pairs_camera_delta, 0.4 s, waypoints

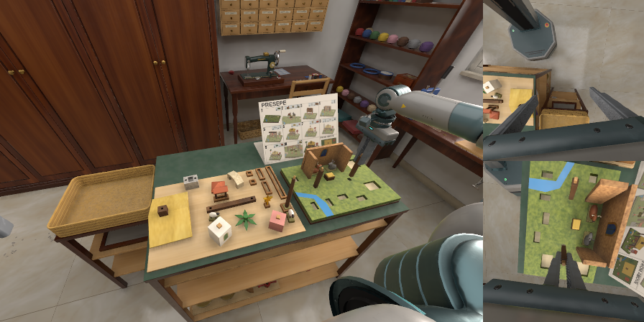R 475 -4 770, 1 75 66, -26 -64 73, 13. L -468 135 302, 0 75 66, -89 30 -34, 128. Base. Head -27 41. Camera 1452, 0 -75 -66

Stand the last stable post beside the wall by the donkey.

R: position x=+2 y=+12 z=+10 rotation rx=+0.5 ry=+0.0 rz=-0.1 grip=-13 | L: position x=-1 y=+0 z=+0 rotation rx=+0.1 ry=+0.0 rz=+0.0 | base forward=+1 left=+1 turn_left=+0.1
